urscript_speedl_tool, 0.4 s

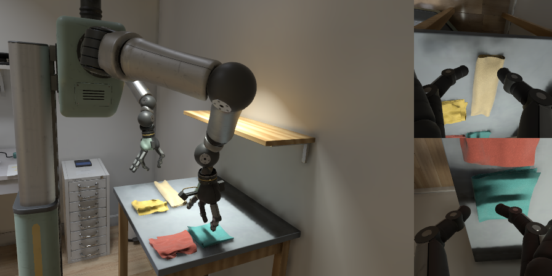R 39 476 874, 10 99 8, -49 -3 87, 34, tips 0 -27 145, 23 103 129, 0 25 147, -23 98 133. L -230 467 1364, 17 99 -1, 86 -15 48, 40, tips 0 30 145, 23 -100 132, 0 -28 147, -23 -100 131. Base. Camera 560, 2 22 98, 100 -7 0

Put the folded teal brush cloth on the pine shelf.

speedl(in_tool([-0.006, -0.004, 0.013, 0.01, 0.03, 0.00]), a=5) # right
rq_move(186) # right
set_thumb([0.000, 0.000, 0.000]) # right
set_index([0.000, 0.000, 0.000]) # right
set_middle([0.000, 0.000, 0.000]) # right
set_ring([0.000, 0.000, 0.000]) # right
speedl(in_tool([0.000, -0.001, -0.001, 0.00, 0.00, 0.00]), a=5) # left
rq_move(174) # left
set_thumb([0.000, 0.000, 0.000]) # left
set_index([0.000, 0.000, 0.000]) # left
set_middle([0.000, 0.000, 0.000]) # left
set_ring([0.000, 0.000, 0.000]) # left
set_base([0.000, 0.000, 0.000])
